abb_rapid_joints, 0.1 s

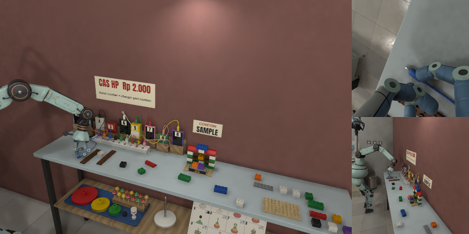R joints 49 57 65 -7 73 -29, 301 -464 20, -38 11 -92, 87 -28 -40, 26, tips 0 28 101, 15 9 132, -16 9 133. Torso joints 282. Base. Camera -873 -1182 829, 91 12 -39, 14 -99 4
MoveAbsJ [49.5,57.3,64.8,-7.3,72.9,-29.3], vmax, fine, tool0;
g_MoveTo 26.2;
Set_thumb [0.0,27.6,101.0];
Set_index [15.2,9.0,132.2];
Set_middle [-15.8,8.6,132.6];
Set_torso [281.6];
Set_base [0.0,0.0,0.0];

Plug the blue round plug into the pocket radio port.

MoveAbsJ [49.4,57.9,65.2,-7.3,71.9,-29.2], vmax, fine, tool0;
g_MoveTo 26.5;
Set_thumb [0.0,26.6,98.3];
Set_index [15.8,8.8,132.2];
Set_middle [-16.0,8.4,132.7];
Set_base [-0.1,-0.1,0.0];
